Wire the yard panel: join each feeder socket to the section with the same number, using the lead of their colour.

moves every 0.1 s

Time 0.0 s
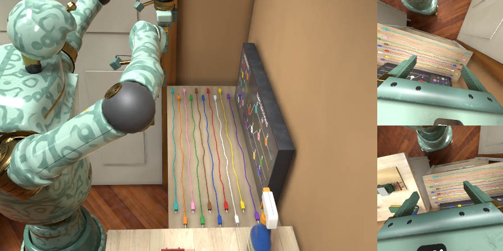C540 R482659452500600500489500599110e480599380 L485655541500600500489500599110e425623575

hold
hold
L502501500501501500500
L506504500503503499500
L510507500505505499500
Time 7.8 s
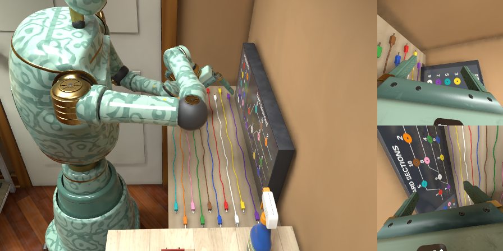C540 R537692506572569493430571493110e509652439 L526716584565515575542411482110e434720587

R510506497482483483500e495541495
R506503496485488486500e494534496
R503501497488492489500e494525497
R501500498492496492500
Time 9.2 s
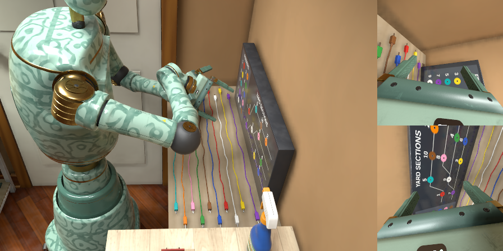C540 R541694506587548495454580463110e505670437 L526716584565515575542411482110e434720587

R504502506507501497500e491526501
R506503504509502495500e487534500
R509504500510504494500e482540500
R512505493509507493500e476543500
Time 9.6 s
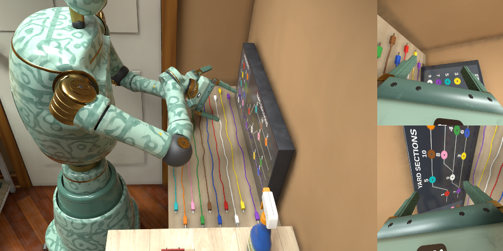C540 R544696507590543497458587475110e500683438 L526716584565515575542411482110e434720587

R512508484507510492500e471545499
R512511474505512492500e465546498
R510515464502514492500e461545497
R507519455498516492500e457541497
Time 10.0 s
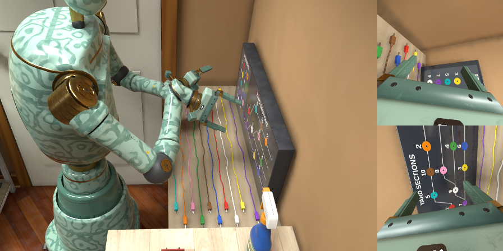C540 R549702494593534482464592487110e486702437 L526716584565515575542411482110e434720587

R502522449493518493500e455537496
R496523446490518494500e455531497
R492523446488517496500e456527496
R488520451487514498500e460521497
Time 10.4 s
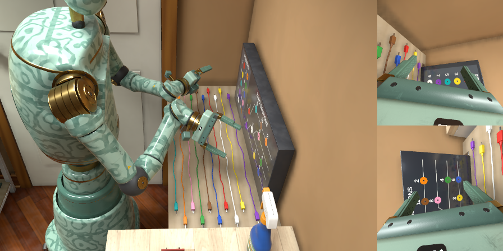C540 R547711472587523456466592481110e468715435 L526716584565515575542411482110e434720587

R487517459487512499500e466516498
R488513468489509499500e473511499
R491508479492507499500e482507499
R494504489496504500500e491503500
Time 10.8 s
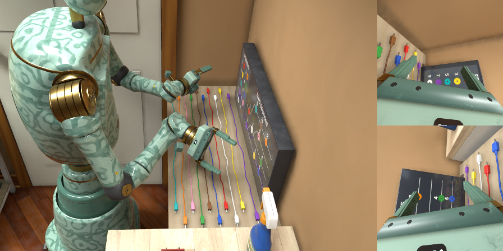C540 R542716461581515444464589472110e456720434 L526716584565515575542411482110e434720587

R498502496e496501501
hold
hold
R502504491502498505460 L504506503499499506460
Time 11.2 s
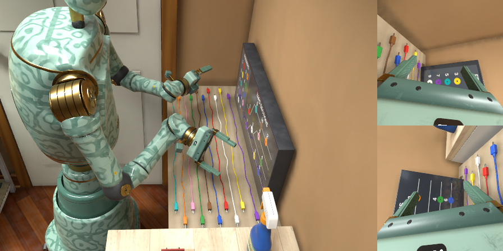C540 R542716460581516444463589472110e455721435 L526716584565516575543411482110e434720587

R505509481504497511460 L509512507497498512460
R508513475504496517460 L513515509496497518460
R508515474504495522460 L513516510495496523460
R508515474502496525462 L513517510495496526466
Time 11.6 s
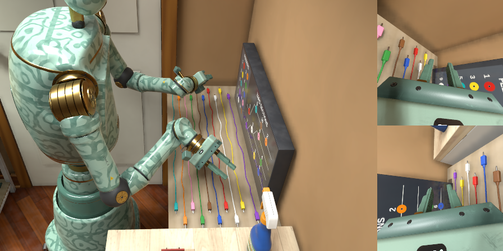C540 R545722449576541450442578475027e454720428 L532723588553537576567426489028e440719583

R508515475500498525500e511496497 L512518509495496526500
R508516475498501525500 L512518509494496526500
R508517475497503525500 L512518509494496525500
R507517477495505525500 L511518507495496524500
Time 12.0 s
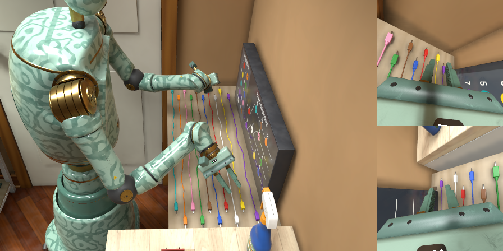C540 R549729438556564447418551475027e460718429 L537731592531558575590456497028e452716574

R506517479494507525500 L509518506495496523500
R506518481493509524500 L508517506495497522500
R506518483493511523500 L507516506495497521500
R504519486493512522500 L507517504495497519500
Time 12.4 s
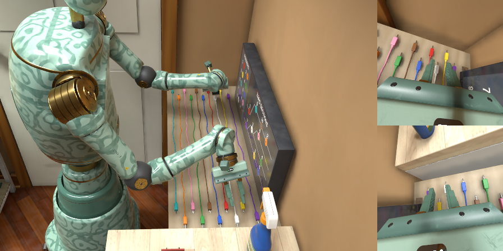C540 R551737430522572435403516485027e471714440 L541738595507569572599487504028e465708569

R503520489493512519500 L505517503496497517500
R502519492495508512500 L503515502498499511500
R501517495498504506500 L501513501
R499510498 L499508500499500500500
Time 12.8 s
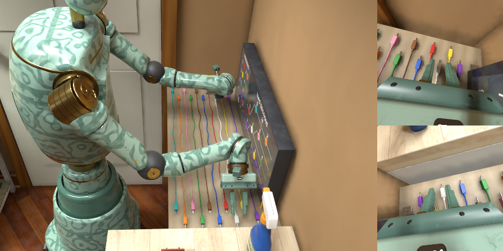C540 R552745427504571429400499494027e480708446 L542745595496570571600500505028e473701567

hold
L500500500
L500499500500500500500
hold
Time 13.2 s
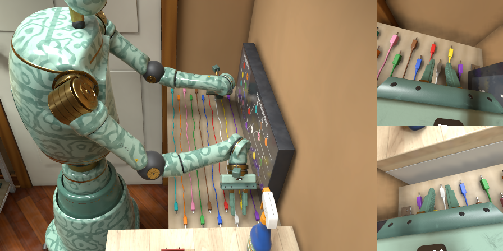C540 R552745427504571430400500494027e480708445 L542745595496571570600500506028e473701567

R500500500500500500495 L500500500500500500495
R499506500 L500506500
R499511499 L501511499500501500500
R498514499 L500514499
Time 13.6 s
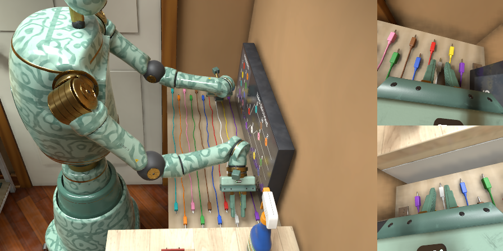C540 R552749427504571429400500494022e480708445 L543748595496571571600500505023e473700567

R499514499500499499500 L500513499500501500500
R499511500 L500510500
R499508500500500500500 L500507500
hold
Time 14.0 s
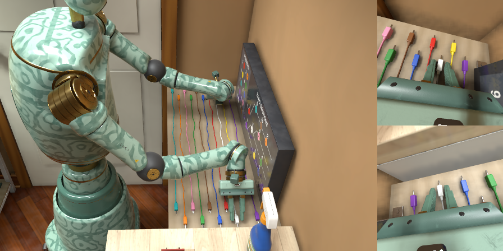C540 R551752427505570429400500494022e480708444 L543752595497571571600500505023e474699567

R500502500
hold
R500502500500500500478 L500501500500500500478
hold
hold
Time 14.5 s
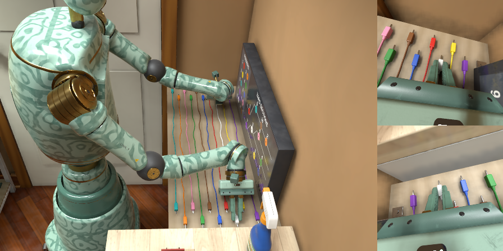C540 R551752427504570429400500494011e480708445 L543752595497570571600500504011e474699567

hold
L499501500
hold
hold
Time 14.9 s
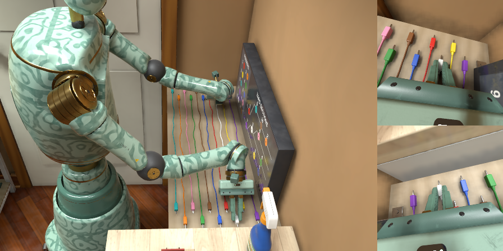C540 R551752427504570429400500494011e480708445 L543752595497570571600499504011e474699567

R499491502 L499496500
R498480506500498500500 L499491500
R496472516500492501500 L499485500500503501500e494505506
R495472526501486502500 L498484499499508502500
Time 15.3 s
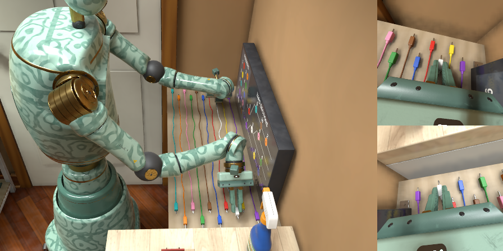C540 R550744432510571430401499486011e478709446 L543748595499571571600501501011e473701568

R495479527501484503500e490507502 L499486499496516505500
R496486523501485503500 L499489499494523507500
R497490521501486502500 L499491498493527507500
R497492521501486501500 L499491497492528506500
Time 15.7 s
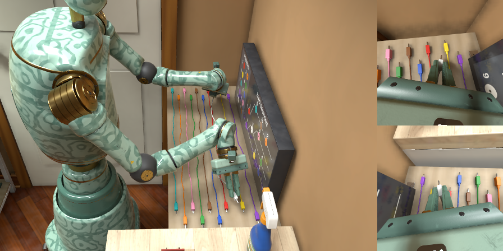C540 R549738442522573435407496464011e474712447 L542743594515577562594508467011e465707575

R498493522501485501500 L499491497492528506500
R499492523502485501500 L499492496491528505500
R499493526502484501500 L500493494491528504500
R498493528502482501500 L500493492490528502500
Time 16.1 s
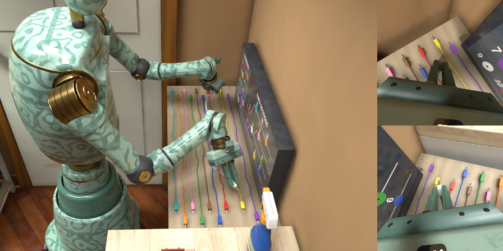C540 R549736452535574443418496444011e472714446 L542740592531585542572508431011e457710586

R499492530502481501500 L501493490490528501500
R501491533502480500500 L502495488491528499500
R502491538502478499500 L506497487492528497500
R503490542502475499500 L508499486494528494500
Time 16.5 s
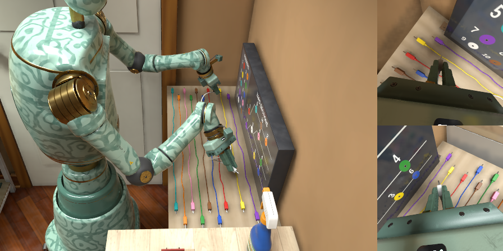C540 R549732467550576458439497421011e472714444 L544738586545588516538497408011e452709597

R504489546502472498500 L510500485497526491500
R504489550502470497500 L512501484501523487500
R505489551501470496500 L513503485505516484500
R506489552500470495500 L513505486508511482500
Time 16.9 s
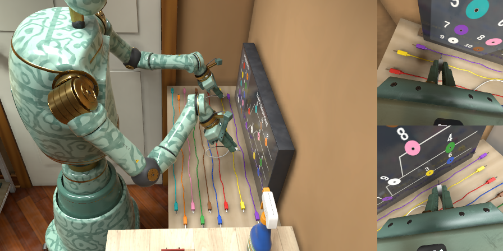C540 R552728488566573484477500403011e477710441 L548739580564577503509496400011e446708603

R506491551500473495500 L514505488506505487500
R506492547499477495500 L515504491503502494500
R509494539500485497500 L515503496501500498500
R513496528500493499500 L513501500
